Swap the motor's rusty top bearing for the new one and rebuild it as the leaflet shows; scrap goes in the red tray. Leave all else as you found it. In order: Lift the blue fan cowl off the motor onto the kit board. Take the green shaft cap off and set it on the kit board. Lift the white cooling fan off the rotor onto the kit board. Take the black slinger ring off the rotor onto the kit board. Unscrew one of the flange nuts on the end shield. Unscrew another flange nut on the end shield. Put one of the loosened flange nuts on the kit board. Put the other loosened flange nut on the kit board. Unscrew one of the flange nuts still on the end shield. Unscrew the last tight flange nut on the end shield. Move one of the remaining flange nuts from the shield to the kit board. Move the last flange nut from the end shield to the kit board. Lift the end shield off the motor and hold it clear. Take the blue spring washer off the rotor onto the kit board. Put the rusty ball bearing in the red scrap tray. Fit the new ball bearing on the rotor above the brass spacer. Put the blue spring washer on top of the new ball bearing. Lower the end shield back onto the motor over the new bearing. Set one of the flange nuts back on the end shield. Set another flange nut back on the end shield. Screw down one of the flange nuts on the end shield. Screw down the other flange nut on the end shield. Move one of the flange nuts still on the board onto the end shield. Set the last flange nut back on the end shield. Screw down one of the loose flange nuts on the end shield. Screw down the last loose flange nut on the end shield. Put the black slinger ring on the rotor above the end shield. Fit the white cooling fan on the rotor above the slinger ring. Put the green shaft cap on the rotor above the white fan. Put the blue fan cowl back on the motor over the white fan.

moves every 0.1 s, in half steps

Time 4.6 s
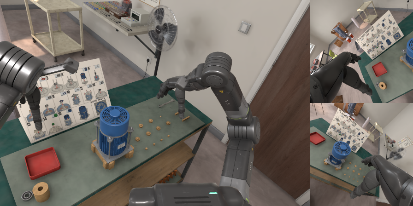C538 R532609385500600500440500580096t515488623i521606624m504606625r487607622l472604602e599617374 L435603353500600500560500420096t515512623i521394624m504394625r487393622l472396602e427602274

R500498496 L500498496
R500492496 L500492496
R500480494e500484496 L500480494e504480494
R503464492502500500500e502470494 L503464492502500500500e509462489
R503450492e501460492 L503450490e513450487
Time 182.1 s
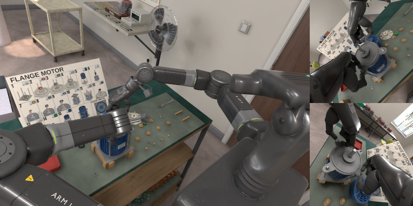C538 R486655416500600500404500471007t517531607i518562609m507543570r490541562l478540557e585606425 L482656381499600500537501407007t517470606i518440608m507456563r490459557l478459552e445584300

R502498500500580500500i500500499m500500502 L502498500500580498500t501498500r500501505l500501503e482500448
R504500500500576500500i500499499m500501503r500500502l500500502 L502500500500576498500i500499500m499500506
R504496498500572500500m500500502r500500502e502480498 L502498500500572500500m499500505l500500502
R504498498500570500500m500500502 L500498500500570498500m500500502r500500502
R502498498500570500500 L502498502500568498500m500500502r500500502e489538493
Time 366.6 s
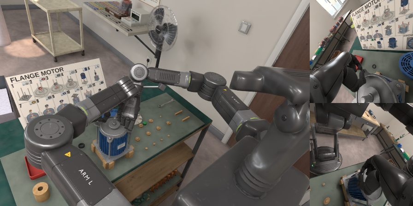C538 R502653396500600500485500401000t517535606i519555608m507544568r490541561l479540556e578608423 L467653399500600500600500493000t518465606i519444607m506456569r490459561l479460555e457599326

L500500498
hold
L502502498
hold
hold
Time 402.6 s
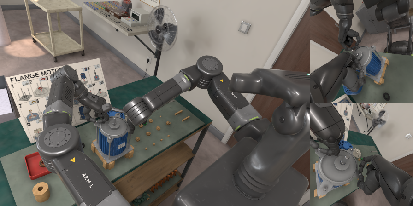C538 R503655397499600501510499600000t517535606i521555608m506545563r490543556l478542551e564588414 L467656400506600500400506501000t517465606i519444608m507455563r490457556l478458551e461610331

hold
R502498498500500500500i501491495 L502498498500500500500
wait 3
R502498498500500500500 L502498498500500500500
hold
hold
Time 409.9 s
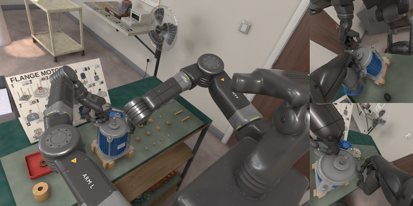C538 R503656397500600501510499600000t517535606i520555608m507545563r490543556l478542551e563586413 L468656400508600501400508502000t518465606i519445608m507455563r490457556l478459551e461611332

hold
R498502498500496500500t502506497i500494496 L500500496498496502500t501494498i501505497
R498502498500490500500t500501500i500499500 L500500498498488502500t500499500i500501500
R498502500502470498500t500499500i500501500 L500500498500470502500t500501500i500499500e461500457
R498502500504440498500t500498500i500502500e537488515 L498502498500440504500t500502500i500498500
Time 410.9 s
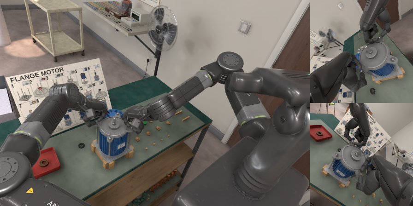C538 R502656397496600504422494562007t516530606i520559608m507545563r490543556l478542551e585584421 L467656400502600502444503417006t518468606i518440608m507455563r490457556l478459551e443607305

R500498500500418502500t501502500i500503500m500499503r500499502 L500496496498418504500m500501505r500503503l500501504
R500500500500424502500 L500498498498426502500i500499500m500500506r500502506l500501503
R498498500500432502500l501500501e542490499 L500498498498432502500m499500506l501501506
R498498500498438500500i499503501 L500498498496436502500m499500506r500500503
R498498498498442500500 L500498496496440500500t500500501m500500502r500500502l501501504e509480513
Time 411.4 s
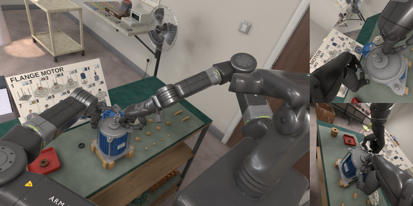C538 R502656398495600500400494505006t517532607i519561607m507544566r490542558l478541553e598584423 L466656400500600499503499400006t518468606i518439608m506456572r490460562l479460558e443595302

R498498498500442500500 L498494496496442500500m500500502r500500502e505504514
R496498498502442500500i500502501e505534510 L500498496496442500500m500500502r500500502e504522520
R498500498500444500500i500502501e507570519 L500500498496442500500m500500502r500500502l500500501
R500500496500444500500e502592520 L500498498496444498500m500500501r500500502
R502500496500438500500i500501501e487594515 L502496498496440498500m500500501r500500502
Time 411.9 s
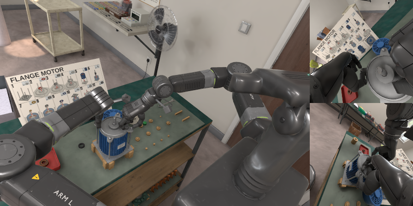C538 R501656397495600498410494457007t517532607i519563608m507544566r490542558l478541553e600595426 L466656399503600496552495414006t518468607i518439608m506456574r490460565l478461560e445596307

R500500496502420496500e463602507 L502498496496422498500
R498500494502402494500 L502500494496404498500
R498500494504388494500 L500498494498388500500
R499498492506384496500t500501500i500499500m500500503r500499503l500498502 L502498494498384500500
R501498492506416498500i499498499m500500506r500499504l500498503e419500480 L504498494500418502500
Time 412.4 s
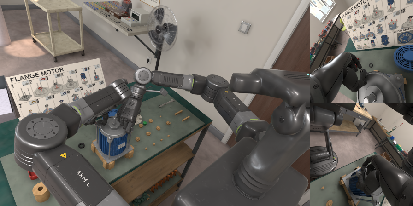C538 R501656396499600498477498403007t517532607i519563609m507544567r490541560l478540554e582611424 L466656399507600499599493486006t518468607i518439608m506456574r490460566l478461560e454595322

R500496494504462498500r500500504l500499502 L504498496500464502500
Rm500499505r500500504l501500502
Rl501500502 L502498496
Rm500500502
Rt500503500i500496500r500500502l500500503 Lt500496500i500504500
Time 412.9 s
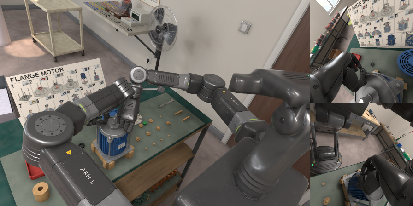C538 R501656396500600500485500401005t517533607i518562608m507543573r490541564l479539557e577610423 L467656399506600500600494493006t518468607i518439608m506456574r490460566l478461560e457595325

Rt500504500i500495500 Lt500495500i500505500
Rt500504500i500495500
Ri500495500 Lt500502499i501505500
Rt500499499i500499499 Lt500500499i500502499
Rt501503497i501495497m500500499r500500499l501500499 Lt501496497i501506497m500500498r500499498l501500498
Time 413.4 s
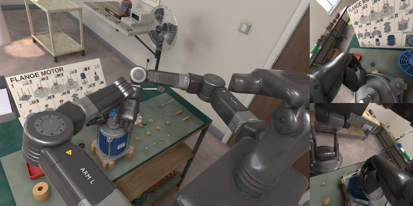C538 R501656396500600500484500401001t517535607i518557608m507544574r490541566l478539559e577610423 L466656399506600500600494493002t517466606i518443608m506456574r490460566l478461560e457595325

Rt501508494i502492494m500500497r500500497l501500497 Lt501490495i501508494m500500497r500500497
Rt502509495i502491495 Lt501490495i502509494m500500497l501500497
R502498498498518500500t501510496i502490495m500500497r500500497 L502498498500518498500t501489495i502511494m500500497r500500497e493492489
R504500500496562502500m500500497r500500497l501501498 L500498500500562498500m500500497r500500497l501500497
R504500502494600504500t501510495m500500497l501501498 L500498500500602498500m500500497r500500497
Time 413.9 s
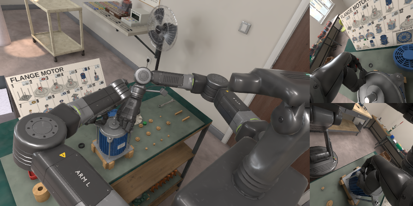C538 R501656397499600498458498409000t517536606i519556608m507544569r490541562l479540556e582610424 L466656399507600497594493466001t517465606i518443608m506456569r490460561l479461555e454594322

R504500502494614506500m500500497r500500497l500500498e603478518 L500498500502614500500m500500497r500500497l500500498e450502426
R504500500496608506500m500500497l500500498e586432509 L500498500504608502500i502511493m500500497r500499497l500500498e471498456
R504500498498590506500m500500497r500501497l500500498e556404496 L500498500504590502500e468510447
R502500496498570504500e527398488 L500498498506572502500m500500497r500499498l500499498
R502500496500560502500m500500497r500501498l500501498e504402480 L500498498506560500500e481514464
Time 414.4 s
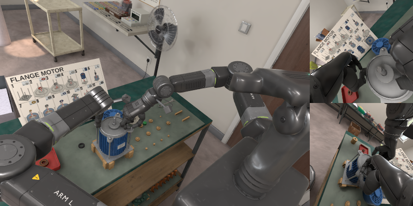C538 R501656398494600498406494467000t518536606i519556608m507544565r490541558l479540553e600594425 L466656399501600496540496409001t517465606i518443609m506456565r490459558l479460553e445596307

R502500496500558500500 L500498498506556500500
R502500496500560500500i501490494m500501498r500501498e491456487 L500498498506558500500m500499498r499499499l500499499
R502500496500560500500 L502498498506560500500
R502500496500560502500 L502498500504560500500
R502500496502562502500 L502498500504560498500i503512492r500499499l500499499
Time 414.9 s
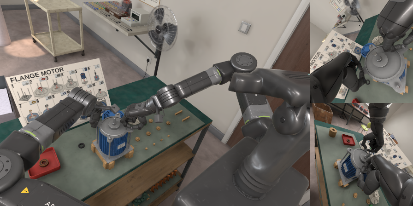C538 R502656398494600501402493519000t517536606i518556608m507545562r490542556l478541551e598584423 L466656400500600499489499401001t517465606i518443609m506455563r490458557l478459551e442600301

R500500496502566500500 L502498498506564498500e498526502
R500500496500572500500 L502498498506572498500
R500500496500576500500e431492487 L502498500506576498500
R500500496500584498500 L502498500506584496500
R500500496498594496500e400488468 L502500498504596496500
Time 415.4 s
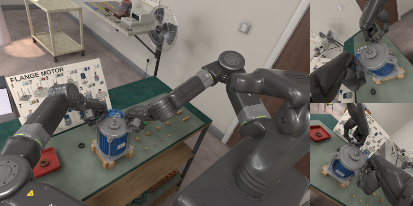C538 R503656398496600504435494576000t517536606i519556608m507545562r490542556l478541551e585583420 L467656400504600503430505429000t517465606i519444608m506455563r490458556l478458551e443610305

R500500496496602496500 L502500498504604496500
R500500496494598498500e410502465 L504500498502598496500
R500500496494590498500 L504500498502588498500
R498500496496578500500 L504500498500576502500
R498500498498548500500 L502500498500548502500
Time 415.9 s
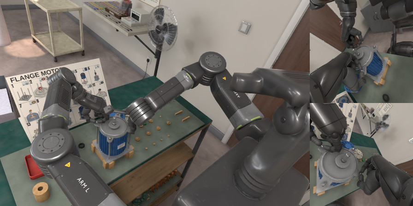C538 R503656397500600501507499600000t517535606i519556608m507545562r490542556l478541551e565584413 L468656400508600500400508498000t518465606i519445608m506455563r490458556l478458551e458612329

L502500498
hold
hold
R498500500500492500500t502507497i502493496 L500500498500492502500t501493497i502507496
R498500500502480500500t500502499i500498499 L500500498500480502500t500498499i500502499
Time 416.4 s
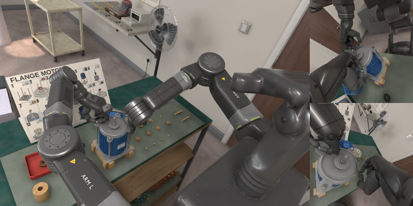C538 R503656397500600501506499600000t517535606i519556608m507545562r490542556l478541551e564584413 L468656400508600500400508498000t518465606i520445608m506455563r490458556l478458551e461612331

R496500500504454500500t500499500i500501500e525488510 L498500498498452502500t500501500i500499500e445502439
R496500500506428500500t500498500i499502500 L496500498498426502500t500502500i499498500
R498500500506412500500t500497501i499503500 L496500496500410502500t500503500i499497500
R500500502506404502500t500497500i499503500e584498533 L498500498500404504500t500503501i499497500e438490399
R502498502506400502500t500497501 L498498498498400506500t500502500
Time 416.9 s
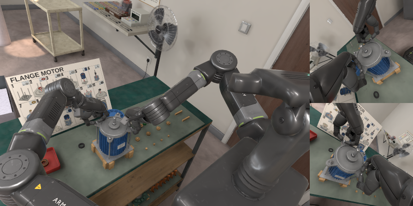C538 R502656397497600504441495581005t517532606i518559608m507545562r490542556l478541551e577583418 L467656400504600502424505435006t517469606i518441608m506455563r490458556l478458551e446612311

R504498500504406502500t500498500 L500496498498406504500t500499500i500498500e469444431
R502496500502416502500 L502496498498414504500t500499500i500499500
R500496500500420502500t501501500i500502500m500499503r500499502l500499502e569508513 L500496498496420504500i500498500m500501505r500500503l501502504
R498498500498428502500e554498506 L500498498496428502500m500501506r500501504l500501503
R498498500498438502500t500502500e534486499 L498496498496438500500m500500506r500502507l501502506
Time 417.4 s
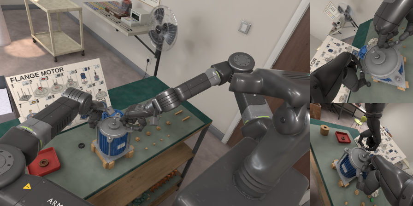C538 R502656397494600502403494522005t517532606i518560607m507544565r490541558l478540553e596584423 L466656400500600500486500401006t517468607i518439608m506456568r490458559l478460554e442597301

R498498498498444500500i500503501m500500501r500500501 L498498496496444500500m500500506r500500504l500501503e509468509
R498498498500446500500 L498498496496446500500m500500505r500500504l500500503e505496510
R498498498500446502500i499503501 L500498496496446500500m500501504r500500502l500500502e503520516
R498498500500446502500e511550517 L502498498496444500500m500500502r500500502e507526519
R498500498500446500500e510586525 L500498498496444500500r500500502
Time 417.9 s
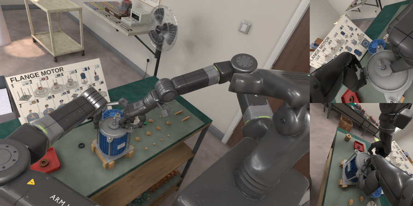C538 R501656397493600499403493475005t517533606i518562608m507544566r490541559l478540553e599585423 L466656399502600497534496406006t517468607i518439608m507456574r490459564l478460558e444596304

R500500498500446498500e502596522 L502498498496446500500l501500501
R500500496500442498500e489590515 L502498496496444500500r500501501
R500500494502424498500e465600507 L502498496496426498500
R500500494504404496500i500500501e434592499 L500496496496406498500l500500501
R500502494506388494500i500499500m500500502r500500502l501500502 L502498494498390498500
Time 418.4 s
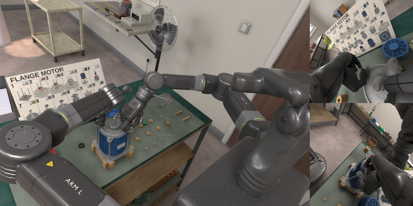C538 R501656397497600497439496421006t517533606i518563608m507544566r490541559l478540553e593609426 L466656399506600496584493447006t517468607i518439608m507456574r490460566l479461559e449593314

R500500494508382495500m500500505r500500503 L502500494498384500500
R499496492506412496500i500499500m500500506r500500503l500500502 L502496494500414500500
R500496494502458498500t501500501m500500505r499500503l500500502e457494487 L502498494498460500500
Rm500500504
Rt501500500r500500502l500500502
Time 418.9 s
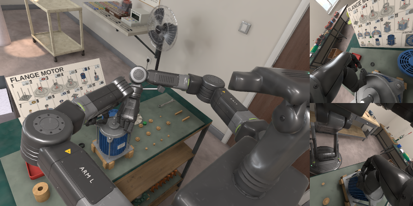C538 R501656396500600499485499401005t517533607i518562608m507544573r490541563l478540557e578611423 L466656398507600499599493493006t517468607i518439608m507456574r490460566l479461560e457594325

Rr500500502 L502502498500500500500
Rl500500502
Rr500500502
Rr500499501
Ri500498500r500499501l501499501 Lt500499500i500501500
R500498496t500504500i501495500 Lt500495500i500505500
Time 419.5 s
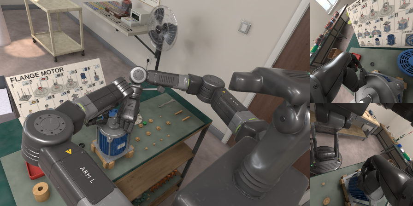C538 R501656396500600499485499401005t518533606i518561608m507544574r490540566l478539559e578611423 L467656399507600499599493493005t517467606i518439608m507456574r490460566l479461560e457594325

Ri501495500
Rt500504500i501494499 Lt500498500i500505500
Rt500498500i501495500 Lt500502500i500505500
Rt500500499i500497498 Lt501499498i501503498
Rt501505497i501494496m500500498r500500498l500500498 Lt501494496i501506496m500500497r500500497l500500498
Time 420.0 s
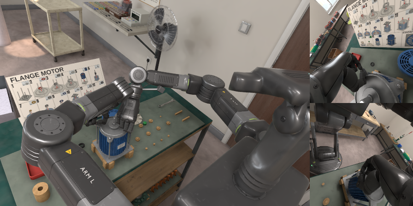C538 R501656396500600499485499401001t517534606i519556608m507544574r490540566l479539559e577611423 L466656398507600499600493493002t518466606i519444608m507456574r490460566l479461560e457594325

Rt501510495i501491494m500500497r500500497 Lt501489494i502509494l501500497
R502498500500502500500t501510495l501500497 Lm500500497r500500497
R502500500500536502500t501511495i502490495m500500497r500500497l501501497 L502498500500534500500t501489495i502511494m500500497r500500497l501499497
R502500502496582502500m500500497r500500497e577498520 L500498500500582500500m500500497r500500497e462494447
R502500502494606504500i502490494m500500497l501500498 L500498500502608500500m500500497l500500498
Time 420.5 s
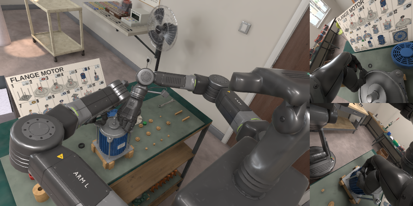C538 R501656397499600498451498413000t518535606i519556608m507544569r490540561l479540555e585611425 L466656399507600497591493458001t517465606i518443608m507456568r490460561l479460555e453594321

R504500502494604506500m500500497r500500497l500500498e593474515 L502498500502606502500m500500497r500500497l500500498
R504500500496596506500 L502498500504596502500e464510443
R504500498498586504500m500500497r500501497l500500498 L502498500504584502500m500500497r500499497l500499498
R502500498498576504500 L502498500506574500500e477506456
R502500498500570502500m500500497r500501498l500501498 L502498498506570500500
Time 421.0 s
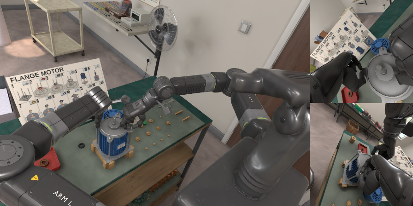C538 R501656397494600499404493472000t518535606i519556608m507544565r490541558l479540552e601602427 L466656399502600496536496407000t517465606i518443609m507456564r490459557l478459553e445596306

R502500496500568500500e500460496 L502498498506570500500i503511493m500499498r500499499l500499498e484514469
R502500496500570500500 L502498500506572500500
R502500496500572500500m500501499r500501499l500501499 L504500498506572498500
R502500496502576502500 L502500498508572499500t503489495i496509494r499499499
R502500496502576500500e446496496 L502500500506574498500e498534504
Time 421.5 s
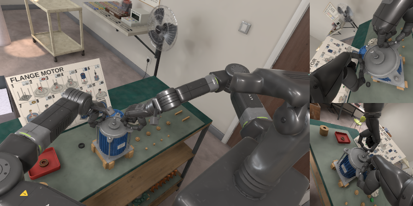C538 R502656398494600503407493535000t517536606i519556608m507545563r490542556l478541551e598597426 L467656399501600501473501404000t516463605i525448606m507455563r490458556l478458551e441602300

R500500496500578500500r499502499 L498498502506576498500t503490495i495506496r499499499
R500500496500580498500 L500498504506580496500
R500500496498588498500e407490479 L498500504506588496500
R500500496496600496500 L494500506504600496500i501510494r500499500
R500500496494602496500e400498466 L496500506502600496500e556514599
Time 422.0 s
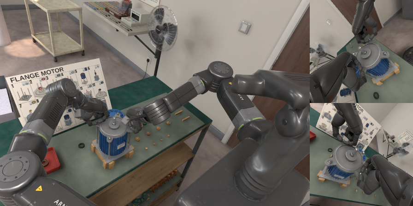C538 R503656397498600504458496591000t517536606i519556608m507545563r490543556l478542551e578595422 L468656399506600503413506451000t521464606i519445608m507455563r490457556l478458551e446612311

R500502496494592498500e417482463 L498500504500592498500t498490494i502510493
R500502496494586498500e427456456 L498500504500586500500
R500500496496562498500e449452462 L500500502500564500500t494491495
R500500498498532498500 Lt497491495i499509495
L502498502498510502500
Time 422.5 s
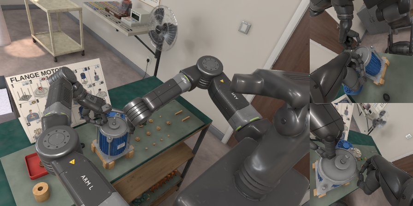C538 R503656397500600501510499600000t517536606i519556608m507545563r490543556l478542551e564588414 L467656399508600501400508501000t521463606i525447607m507455563r490457556l478458551e460611331

hold
L506498502t500489494i496508495
R498500498500498500500t501507497i501492496 L506498502500498502500t501492496i496505497
R498500498500492500500t500502499i500497499 L508498505500490502500t501498499i498503498
R498502500500478500500t500499500i500500499 L505498510500476502500t500503501i504500499
